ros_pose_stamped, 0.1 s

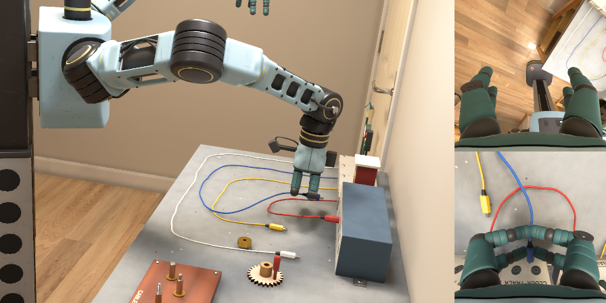R 506 -377 40, -5 1 -100, 44 90 -1, 0, tips 19 -5 107, 19 6 108, -19 11 107, -19 -11 107. L 531 153 376, 0 0 -100, 0 -100 0, 112, tips 19 66 131, 19 -66 131, -19 -66 131, -19 66 131. Base. Camera -19 -1430 582, 29 89 -36, 96 -28 9
right_pose: {position: {x: 0.5056, y: -0.3766, z: 0.0400}, orientation: {x: -0.226, y: -0.974, z: -0.001, w: 0.024}}
right_gripper: {position: 0.0000}
right_thumb: {thumb_x: 0.0186, thumb_y: -0.0049, thumb_z: 0.1074}
right_index: {index_x: 0.0186, index_y: 0.0058, index_z: 0.1077}
right_middle: {middle_x: -0.0186, middle_y: 0.0108, middle_z: 0.1073}
right_ring: {ring_x: -0.0186, ring_y: -0.0114, ring_z: 0.1073}
left_pose: {position: {x: 0.5305, y: 0.1530, z: 0.3763}, orientation: {x: -1.000, y: 0.000, z: 0.000, w: 0.001}}
left_gripper: {position: 0.1117}
left_thumb: {thumb_x: 0.0186, thumb_y: 0.0661, thumb_z: 0.1310}
left_index: {index_x: 0.0186, index_y: -0.0661, index_z: 0.1310}
left_middle: {middle_x: -0.0186, middle_y: -0.0661, middle_z: 0.1310}
left_ring: {ring_x: -0.0186, ring_y: 0.0661, ring_z: 0.1310}
base: {forward: 0.0000, left: 0.0000, turn_left: 0.000}

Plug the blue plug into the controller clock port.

right_pose: {position: {x: 0.5255, y: -0.3733, z: 0.0270}, orientation: {x: -0.230, y: -0.973, z: -0.003, w: 0.021}}
right_thumb: {thumb_x: 0.0186, thumb_y: 0.0061, thumb_z: 0.0975}
right_index: {index_x: 0.0186, index_y: -0.0110, index_z: 0.0909}
right_middle: {middle_x: -0.0186, middle_y: -0.0072, middle_z: 0.0913}
right_ring: {ring_x: -0.0186, ring_y: 0.0071, ring_z: 0.0915}
left_pose: {position: {x: 0.5303, y: 0.1527, z: 0.3763}, orientation: {x: -1.000, y: 0.000, z: 0.000, w: 0.000}}
